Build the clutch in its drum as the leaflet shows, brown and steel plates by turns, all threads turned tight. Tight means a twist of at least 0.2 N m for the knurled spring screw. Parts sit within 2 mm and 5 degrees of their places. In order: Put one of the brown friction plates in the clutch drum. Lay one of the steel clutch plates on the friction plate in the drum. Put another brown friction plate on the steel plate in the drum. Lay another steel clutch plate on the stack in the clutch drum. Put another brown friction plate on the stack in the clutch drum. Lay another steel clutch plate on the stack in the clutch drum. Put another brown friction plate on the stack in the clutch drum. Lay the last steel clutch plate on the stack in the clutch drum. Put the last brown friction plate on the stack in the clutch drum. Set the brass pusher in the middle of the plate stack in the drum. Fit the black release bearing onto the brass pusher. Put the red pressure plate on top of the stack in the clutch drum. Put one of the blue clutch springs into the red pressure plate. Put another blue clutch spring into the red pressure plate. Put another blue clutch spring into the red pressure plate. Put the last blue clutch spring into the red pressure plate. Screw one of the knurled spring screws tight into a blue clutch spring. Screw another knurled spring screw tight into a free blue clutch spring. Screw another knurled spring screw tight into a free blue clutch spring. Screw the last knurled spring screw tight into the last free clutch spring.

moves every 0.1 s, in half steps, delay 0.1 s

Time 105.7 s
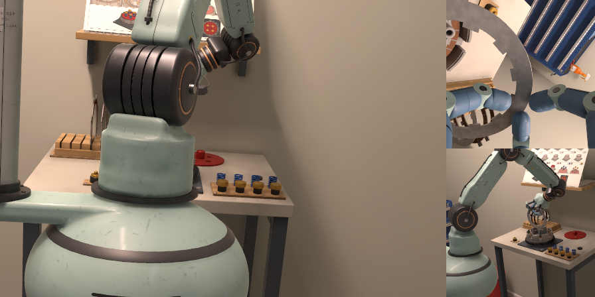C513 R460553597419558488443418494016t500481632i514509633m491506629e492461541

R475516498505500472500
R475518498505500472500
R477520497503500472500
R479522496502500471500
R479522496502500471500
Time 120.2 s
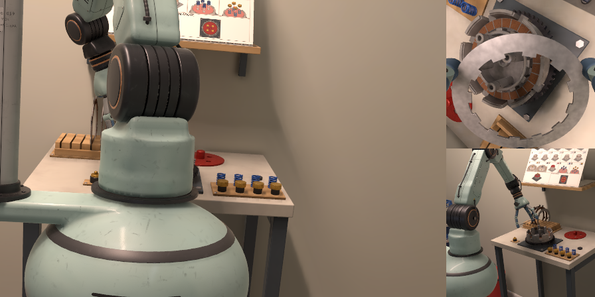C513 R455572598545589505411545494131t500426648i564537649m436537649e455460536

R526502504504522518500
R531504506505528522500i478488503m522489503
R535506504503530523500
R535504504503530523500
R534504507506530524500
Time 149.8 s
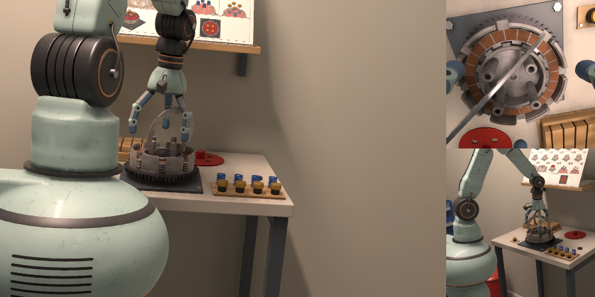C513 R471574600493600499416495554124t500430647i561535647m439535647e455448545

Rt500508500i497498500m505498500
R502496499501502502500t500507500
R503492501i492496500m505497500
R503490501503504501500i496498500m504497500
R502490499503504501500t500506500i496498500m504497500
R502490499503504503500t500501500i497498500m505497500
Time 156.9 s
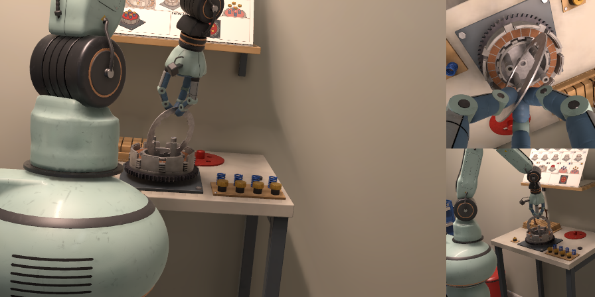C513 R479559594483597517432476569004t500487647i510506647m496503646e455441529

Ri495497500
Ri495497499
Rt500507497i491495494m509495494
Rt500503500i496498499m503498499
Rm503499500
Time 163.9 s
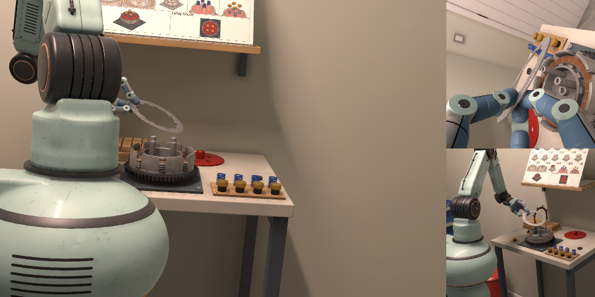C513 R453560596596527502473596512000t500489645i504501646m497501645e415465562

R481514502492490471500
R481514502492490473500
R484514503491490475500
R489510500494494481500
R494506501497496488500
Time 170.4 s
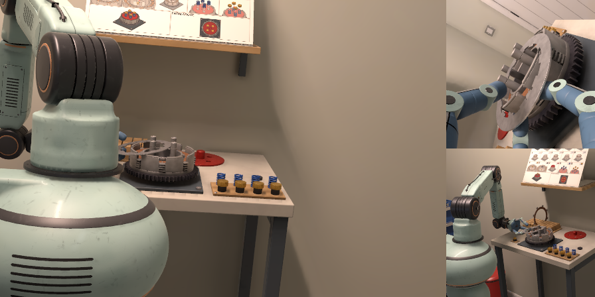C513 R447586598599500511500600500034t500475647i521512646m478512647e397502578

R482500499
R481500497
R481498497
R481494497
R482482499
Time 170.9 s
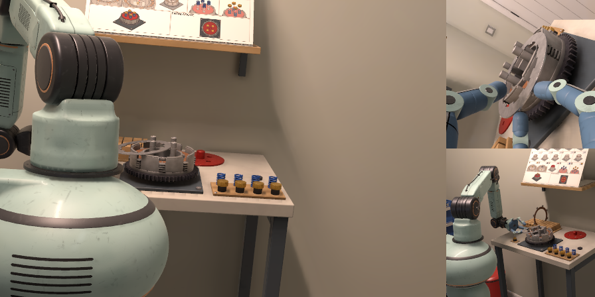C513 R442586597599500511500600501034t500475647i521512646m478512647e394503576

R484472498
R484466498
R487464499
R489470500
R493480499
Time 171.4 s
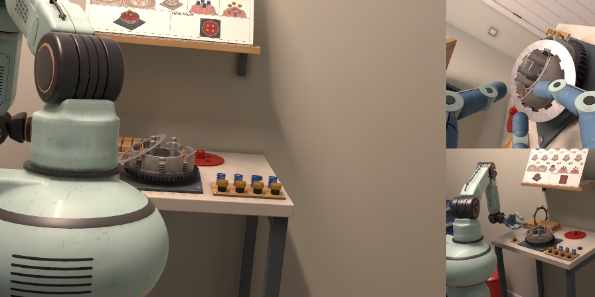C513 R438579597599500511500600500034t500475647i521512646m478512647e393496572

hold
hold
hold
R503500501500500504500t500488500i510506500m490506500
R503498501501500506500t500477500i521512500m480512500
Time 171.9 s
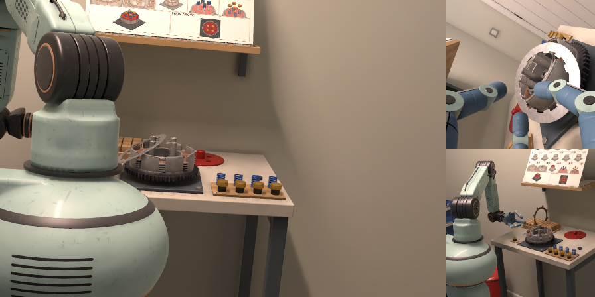C513 R437576597599500511500600500034t500475647i521512646m478512647e393494571

R504498500500500509500t500467500i529517500m471517500
R507500501500500511500t500464500i533519500m467519500
R510498502501502517500t500466499i534520498m466520498
R512498501499502522500t500473496i527516495m473516495
R513498501500502524500t500482495
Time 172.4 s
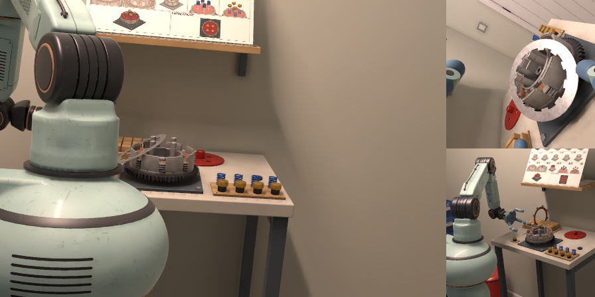C513 R439576597599512510488599501136t500424647i566538647m434538647e396489570

R514498502500502524500t500489496
R516496502501502526500
R516496502500502529500t500498499
R516498502500502529500t500501500
R516498502499502527500
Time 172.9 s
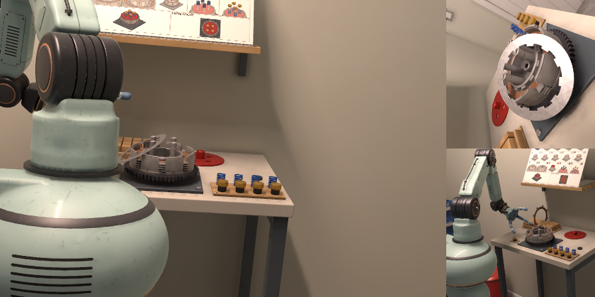C513 R443576597593536509464593501142t500410642i576544643m424544643e404476566

R516498502501502526500m499500500
R517496503501502528500
R517496503500502529500
R517498503499502527500
R516498502501502526500
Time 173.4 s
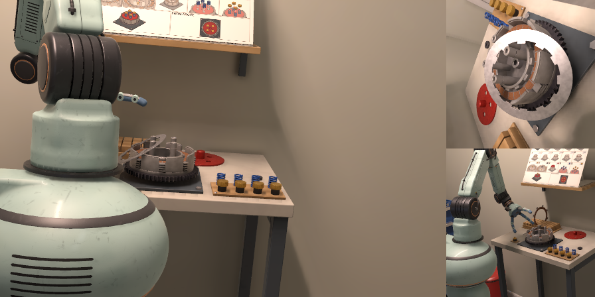C513 R447576598581558507442581502142t500411643i576544643m423545643e415464561

R516498502501502526500
R518498501499502527500
R519498503499502527500
R516498502501502526500
R514498502502502523500
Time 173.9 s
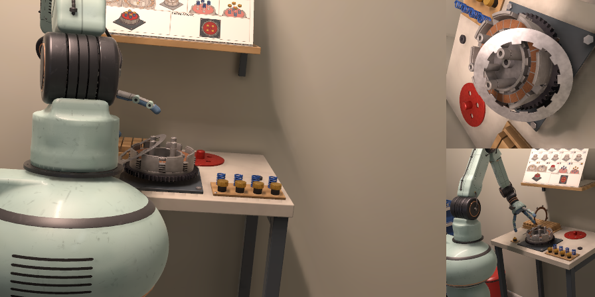C513 R452577598564576506424564503142t500411643i576544643m423545643e426455555

R512498501499502518500
R509498500499502512500
R507500501500502509500
R505500502500500509500
hold
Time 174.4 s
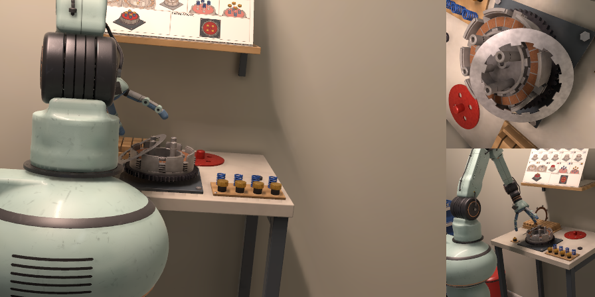C513 R454577599553584505415553504142t500411643i576544643m423545643e433451551

R502500499501500502500
R500500500
hold
R500500500
R504504498
R506510499
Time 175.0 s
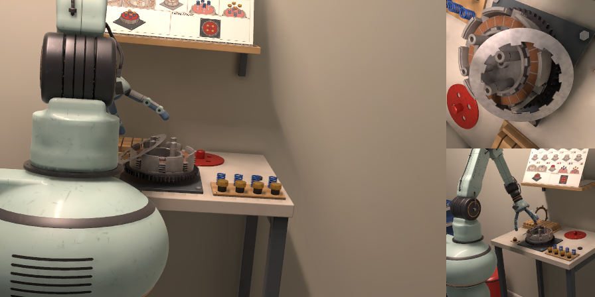C513 R454577599552585505414552504142t500411643i576544643m423545643e434451550

R511518500
R515524500
R515526500500498500500
R513524499
R513520499
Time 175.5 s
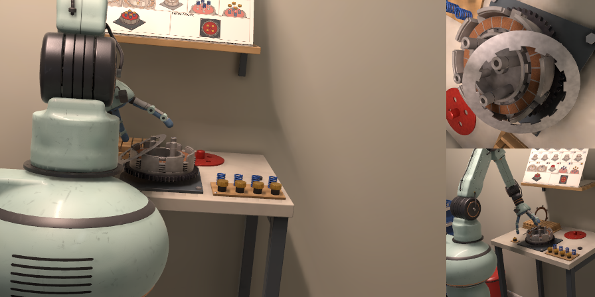C513 R457582599552585505414552504142t500411643i576544643m423545643e434453554

R512518501
R507512501
R504508500
hold
hold
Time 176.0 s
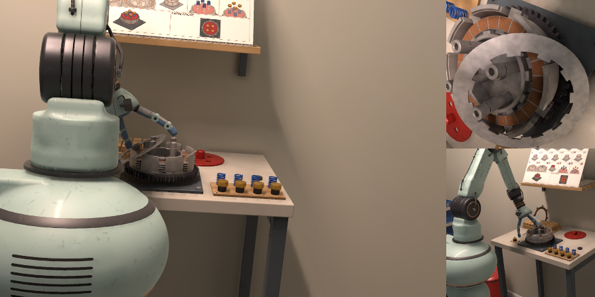C513 R460586599552585505415552504142t500411643i576544643m423545643e435455557

hold
Rt500506503i497498502m505497503
hold
Ri497498502
Rt500501500i498499501m504498502
Rt500506502i491495504m511494504
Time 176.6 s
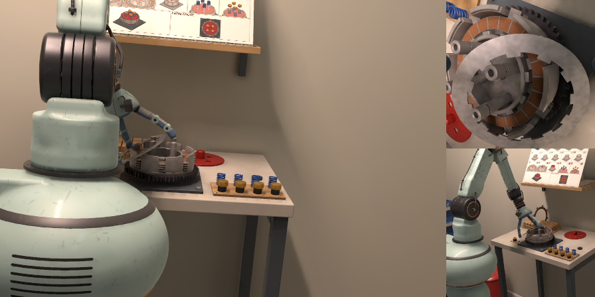C513 R460586599552585506415552504142t500416645i573542645m427542646e435455557

Rt500499500i498499501m504498502
Rt500499500i501500500m497502499
hold
Rt500501501i501500500m498501499
Ri499500501
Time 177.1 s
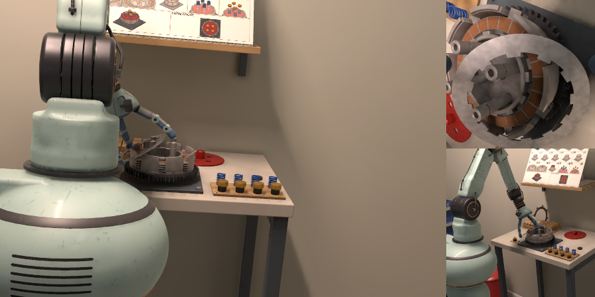C513 R460586599552585506415552504142t500417646i572541646m428541646e435455557

Rt500504502i495497503m504498502
Rt500510503i487493504m511494504
Rt500503501i496498502m504498502
Rt500507502i490495503m511494503
Rt500510502i486492503m515491503
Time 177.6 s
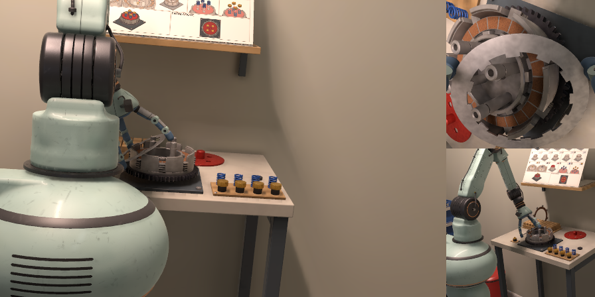C513 R460586599552585506415552504137t500423649i566538649m434538649e435455557

Rt500515503i479488504m522487504
hold
Rt500514503i480489504
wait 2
R500498500
R501494502
R501488502
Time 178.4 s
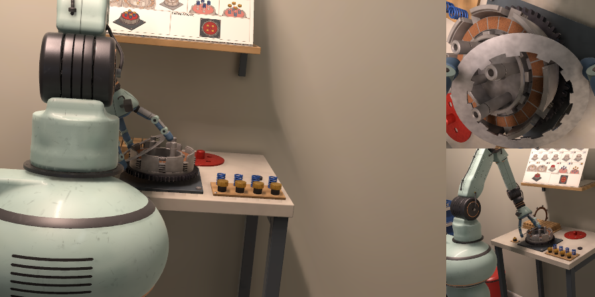C513 R460586599552585505415552504132t500425649i564537649m436537649e435455557

R500484500
R499480498
R497478499
R493476499
R488474499
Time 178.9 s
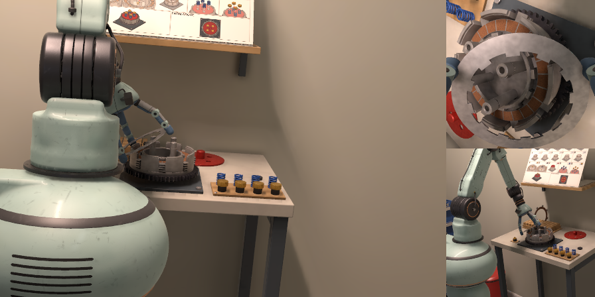C513 R460581599552585505414552504132t500425649i564537649m436537649e435453553

R487476499
R487476499
R487476499
R486478498
R488484499
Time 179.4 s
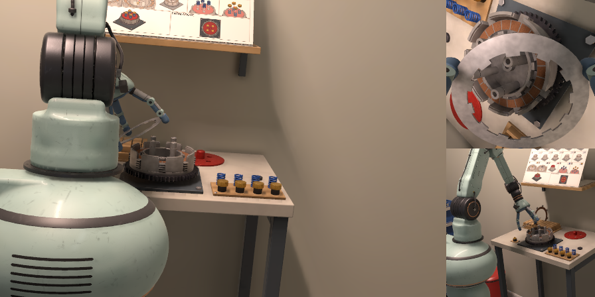C513 R456575598552585506414552504132t500425649i564537649m436537649e435450548

R494490501
hold
R500498500
hold
hold
R503500501501504502500
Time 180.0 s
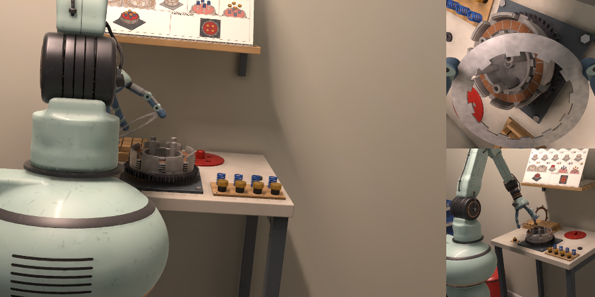C513 R455572598552585505414552504132t500425649i564537649m436537649e435448546

R507500501502508505500
R512502501504512509500
R516502502504518514500
R521502504505522515500
R521502504505524515500
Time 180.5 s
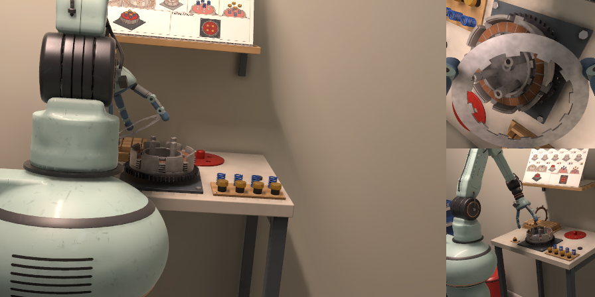C513 R457573598546589503412546513132t500425649i564537649m436537649e437448546

R521502504505524517500
R521502504505524517500
R521504502505524517500i481488504
R522504501505524517500
R523502503505524517500
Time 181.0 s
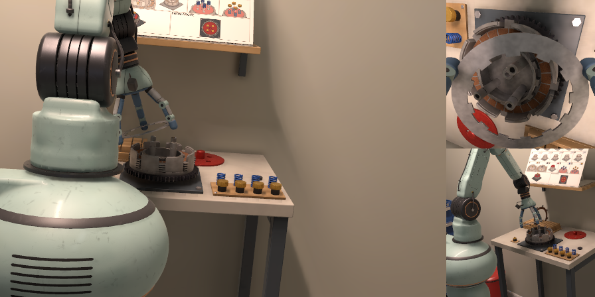C513 R462574599533594499411532533132t500425649i564537649m436537649e443448546

R523502503505524515500
R522504501505524515500
R521504502505522517500
R522504501505524517500
R522504501505524517500
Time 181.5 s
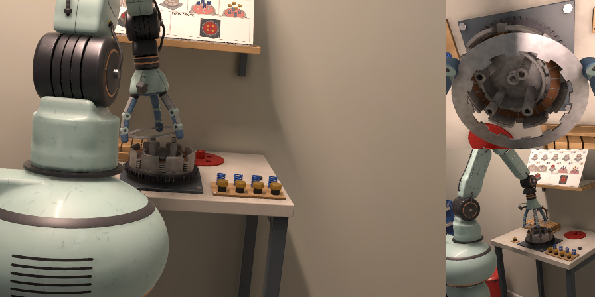C513 R467575599518598497417516554132t500425649i564536649m436537649e449448546

R521504502505522517500
R519502503505520515500
R513502501502516510500
R508502499501510506500
hold
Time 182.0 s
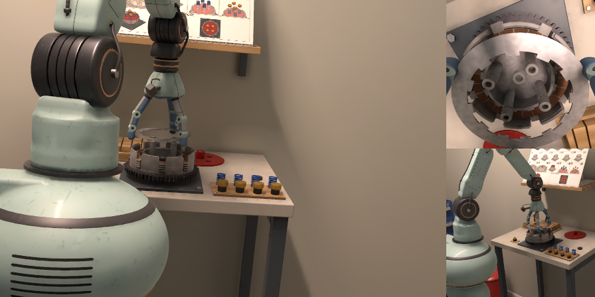C513 R472576600501600500429501571132t500425649i564536649m436537649e454448546

hold
R500500500500500500500
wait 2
R500502500
R500508500
R500514500
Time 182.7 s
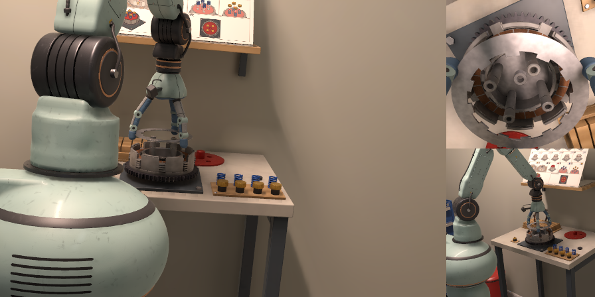C513 R473577600500600500431500572132t500425649i564536649m436537649e455449546

R500518500
R500516500
R500510500501502502500
R500504500
R502500499500500500500
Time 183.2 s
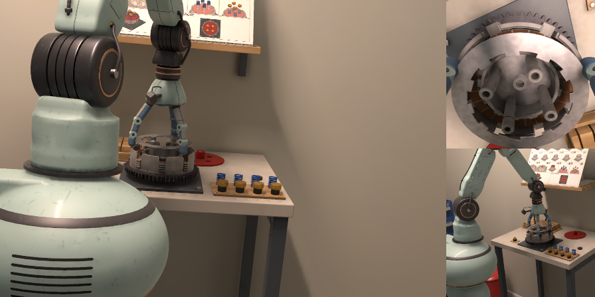C513 R473581600499600500431499572132t500425649i564536649m436537649e456450549

hold
R500500500i480489504
Rt500510502i485492503m515491503
Rt500503501i495497502m505497502
Rt500499500i501500500m499501500
Rt500497500i503502499m497502499
Rt500497500i503502499m497502499
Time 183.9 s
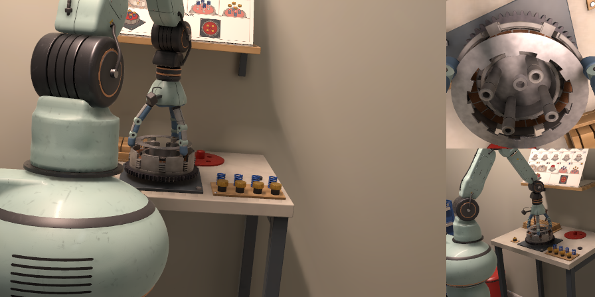C513 R473581600499600500431499572135t500424649i565537649m435537649e456450549

hold
Rt500496498i503502498m497502498
Rt500496498i504503498m496502498
Rt500496498i504503498m496502498
hold
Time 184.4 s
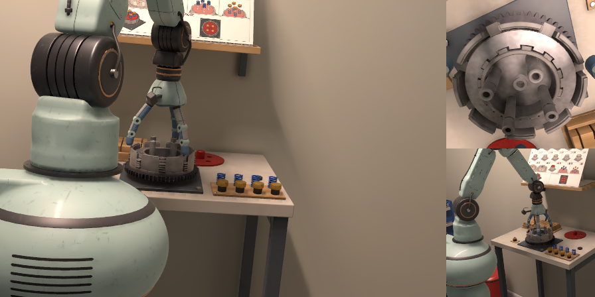C513 R473581600499600500431499572142t500418647i570540647m430540647e456450549

Rt500499499i502501499m498501499
Ri501501499m498501499
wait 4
R500490500
R496478500499498498500t500495497i505503497m495503497
R478464501498494490500t500490494i509505494m491505494
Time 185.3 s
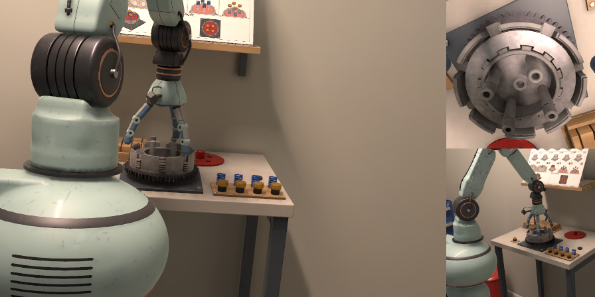C513 R473581600499600500431499572142t500416646i572542645m427542645e456450549

R454456501497490479500
R428458499494482467500
R410464500493476459500
R403468503491474456500
R402470506493474455500
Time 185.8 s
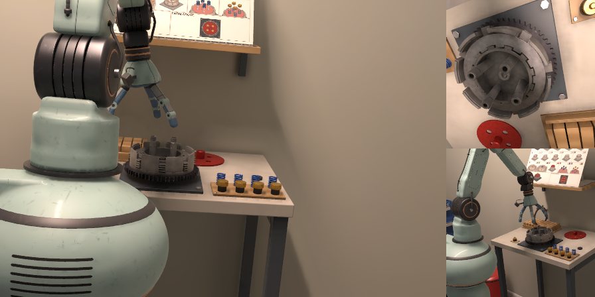C513 R459570600522597498424519563142t500406640i581547640m419547640e444446542

R406472509491476456500
R405474513491476454500
R409482523489478455500
R414490534486478454500
R427504548483480453500
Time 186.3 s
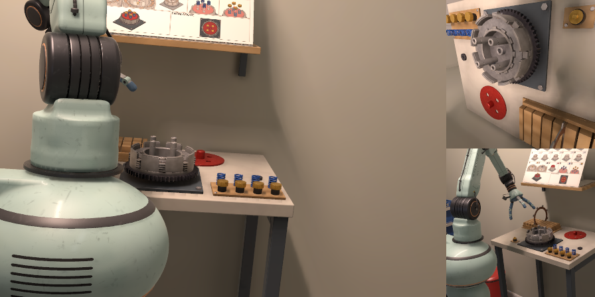C513 R435561603562579500428556542142t500406640i581547640m419547640e424452548

R441518559482482453500
R454530569482484453500
R464538577481484452500
R470544585481484452500
R472548589481484452500
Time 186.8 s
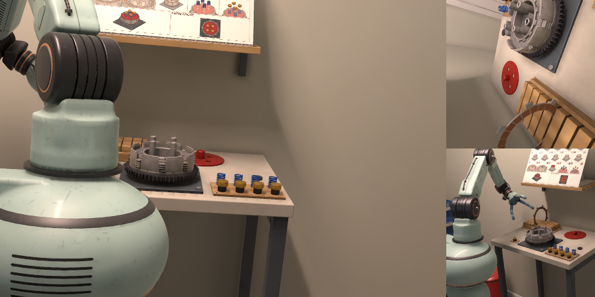C513 R421563618587549502452585522142t500406640i581547640m419547640e402478567

R476546585482486453500
R482544578482486455500
R490534557487490466500
R496522535491494480500
R501512517495496489500
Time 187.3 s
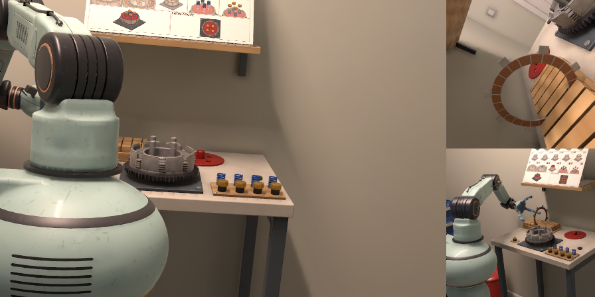C513 R413574641599508509492600502142t500406640i581547640m418547640e392518578

hold
hold
hold
hold
R501500502
R505504502499500503500
